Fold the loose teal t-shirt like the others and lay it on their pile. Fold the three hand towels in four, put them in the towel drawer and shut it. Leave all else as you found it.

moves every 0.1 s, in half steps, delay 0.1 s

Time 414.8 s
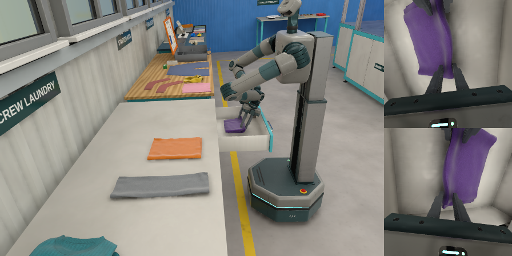C526 R579733745463593501407463504033e580645820 L578733707463593502593537497033e548640651

L504498498
R502498500500500500500
L502498498
hold
R502498498
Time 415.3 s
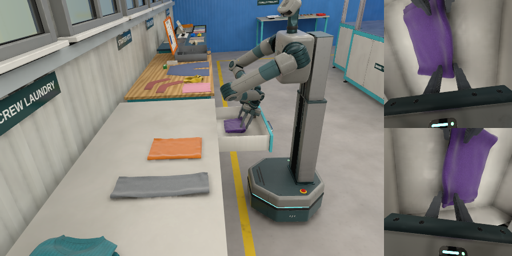C526 R580733745463593502407463504033e580645820 L578733707463593501593537497033e547640651

hold
hold
R510498497500500496500 L508498497502500496500
R520498499499500490500e492488501 L520498499501500490500
R532496498499500482500 L532496498501500484500
R538492497498500476500 L538494499500500478500
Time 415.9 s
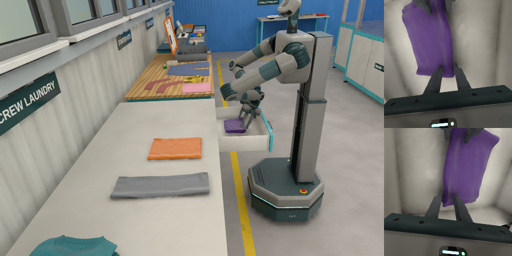C526 R582733745467594501406467504033e579644820 L581733707467594502594533497033e547640650

R540488497500500472500 L540488497498500472500
R538482497500500468500 L538482497498500468500
R534466497500500468500 L534466497500500468500
R528446498498500470500 L528446498500500470500e476454474
R518432499498500476500 L516432499500502476500e472442478
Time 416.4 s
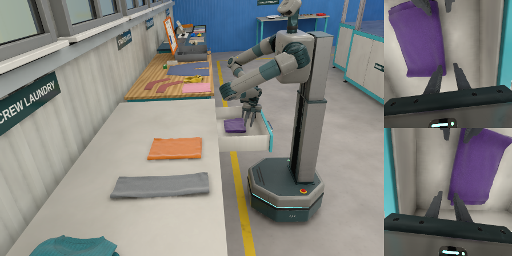C526 R589728745487599501401487504033e576638822 L588728707487599501599513496033e545636645

R504426498499500482500 L502428498499500482500
R488430499501500488500 L488432499499500488500
R474438500501500490500 L476438498499500490500
R466446499501500492500 L468446498499500492500
R462454499500500494500e478440506 L462452499500500494500
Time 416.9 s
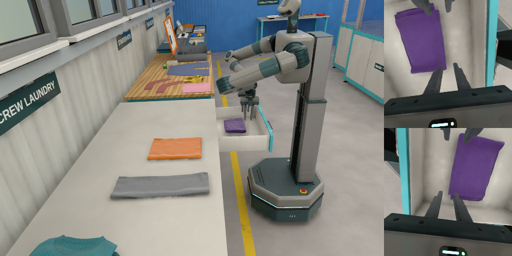C526 R587715745497600500400497504033e572626824 L585715707497600500600503496033e540624641

R462462499500500494500e480446505 L460462501500500496500
R462468501 L462468501502500496500
R470476500 L470478500
L482486499
hold
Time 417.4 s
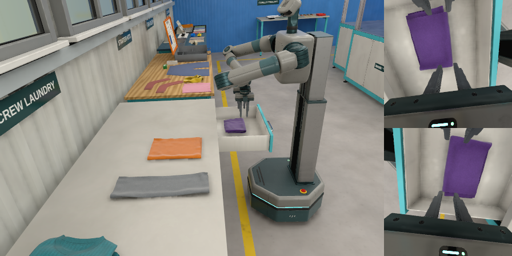C526 R580709745500600500400500504033e569618825 L578709707500600501600500496033e538617637

hold
hold
R481482493500500500503 L483482491500500500503
R463466489500500500505 L463466487500500500505
R445452484 L445452482
R439448482502500500504 L438448478500500500504
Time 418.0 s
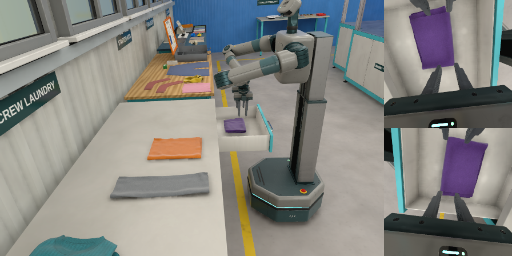C526 R576706744500600500400500504038e567614824 L574706706500600501600500496038e537613634

R432448481 L432446479
R428448481502500500503 L428448477498500500503
R422452480 L424454476e497444458
R416458478 L418458474e499446454
R408462475 L410464471
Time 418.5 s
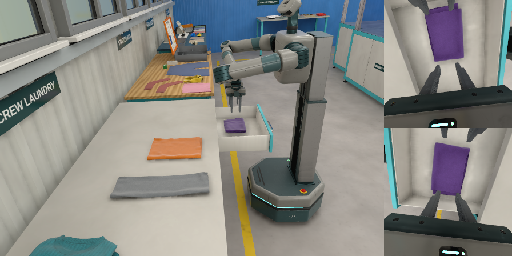C526 R561696741500600501400500504045e562605821 L560696702500600500600500496045e536601625

R402466473500500500504 L401466467500500500504
R393468470e469466462 L393468464
R387472468 L387472464
R381474467 L381476463
R377478467500500502503 L377480463500500500503
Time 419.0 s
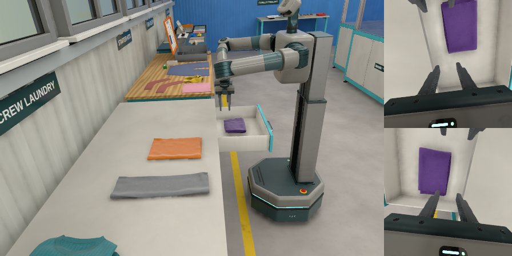C526 R540690735501600501400501504049e556598813 L539690696500600500600500496049e537595615

R375484469 L375484465e505490480
R376490473 L375488469e501490492
R378494475 L376494471
R380498477e471508438 L378498473
R382498479e471506432 L380498477
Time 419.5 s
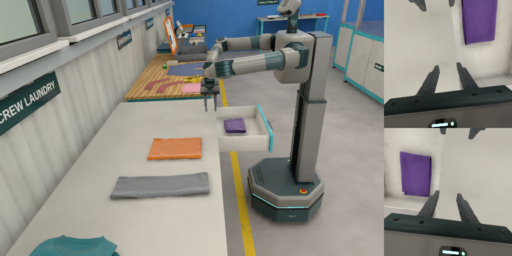C526 R515688730501600501400501504052e550598802 L513688690501600500600499496052e537593613

R386500480e473508430 L386500478
R392504482e475512428 L392502480
R397504484 L396504482
R401506485 L400506483
R405506489 L405508485
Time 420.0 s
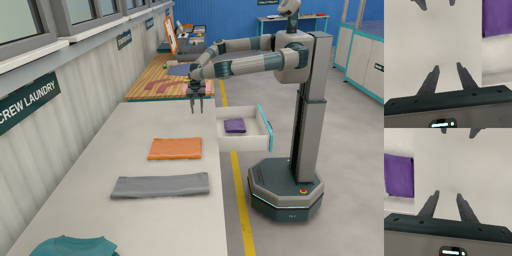C526 R492689726501600501400501504052e544600787 L490689685501600500600499496052e536596619

R411508491 L411508487
R417510490 L415508488
R421512492500500502500 L421510492
R427512493 L427510491
R448508496 L449508494
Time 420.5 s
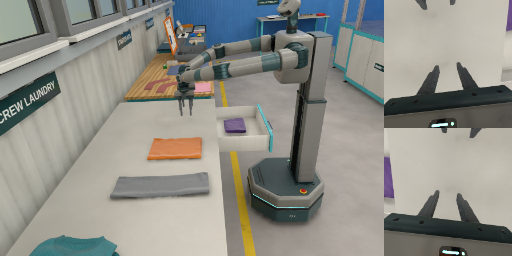C526 R474691724501600500400501504052e541604770 L472691683501600500600499496052e535602631

L474504498
hold
hold
hold
L502498500
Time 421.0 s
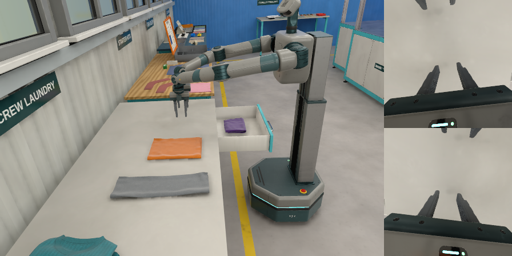C526 R469692723501600500400500504052e541606766 L467692683501600500600499496052e535603635

hold
hold
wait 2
R506496502 L506496502
hold
hold
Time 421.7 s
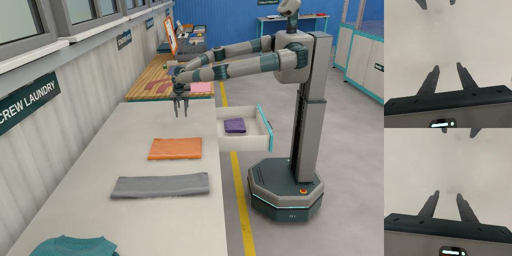C526 R469692724500600500400500504052e541605766 L467692683500600500600500496052e535603635

R504498502
hold
hold
B500502500
B500509500
L504498498 B500518500
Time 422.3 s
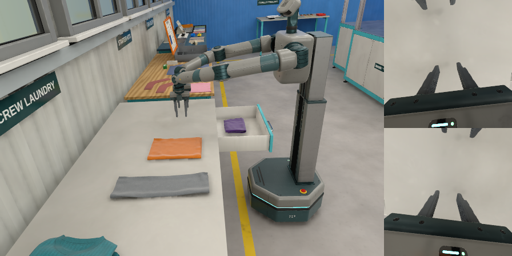C526 R469692723500600500400500504052e541605765 L467692682500600499600500496052e535603634

B500528501
B501538501
R504496494 B501546501
B501553501
B500559501
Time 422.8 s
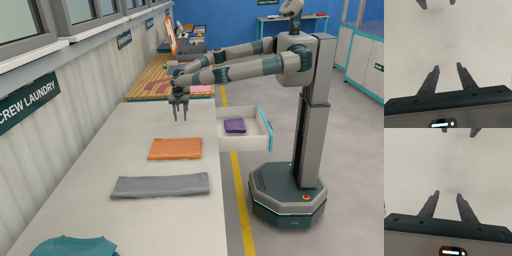C526 R468692701500600500400500503052e539605744 L466692660500600500600500496052e534603612

B500564501
B500568502
B501570502
B501571502
B501570502
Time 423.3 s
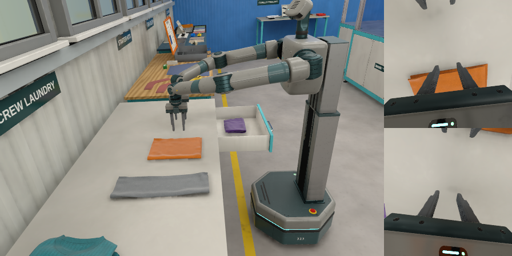C526 R466692664500600500400500503052e537605707 L464692623500600500600500497052e533603576

B501568501
B501565501
B500560501
B500554501
B500547501
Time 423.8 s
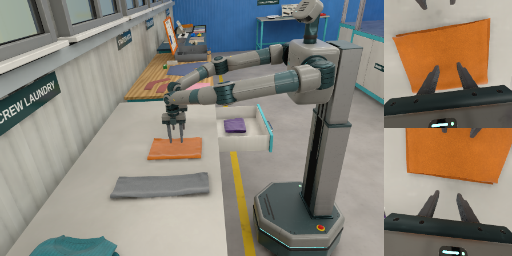C526 R464692630500600501400500503052e536605674 L463692589500600500600500497052e532603542

B501539501
B500530501
B500520501
B500510500
hold
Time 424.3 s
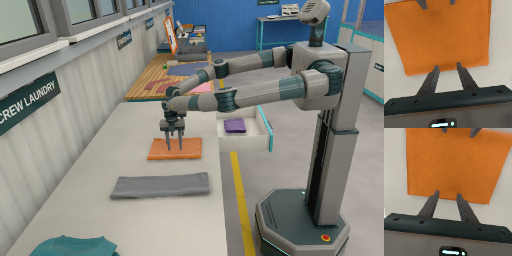C526 R464692615500600501400500502052e535605659 L463692574500600500600500498052e531603528

hold
hold
hold
hold
hold
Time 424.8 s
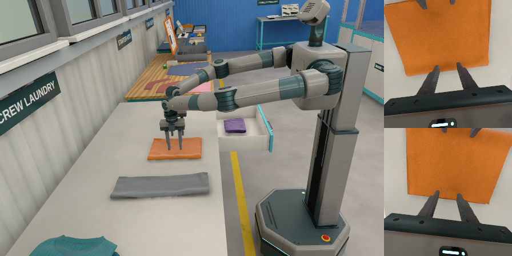C526 R464692616500600500400500502052e535605659 L462692575500600500600500498052e531603528

hold
hold
R502508502 L502508502
R500518502 L498518502
R498532500500502500500 L494532504500502500500
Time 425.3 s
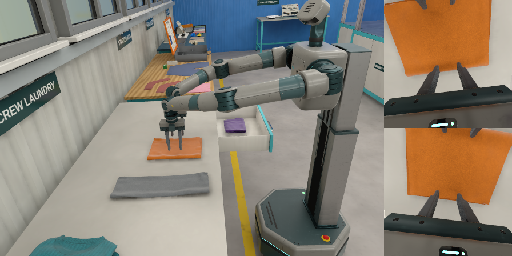C526 R464693616500600500400500502052e535606659 L462693575500600500600500498052e531604529

R496540500 L492540507
R498540502 L492542507500502502500
R500536504498502500500 L494534506
R500520502 L498522504
hold
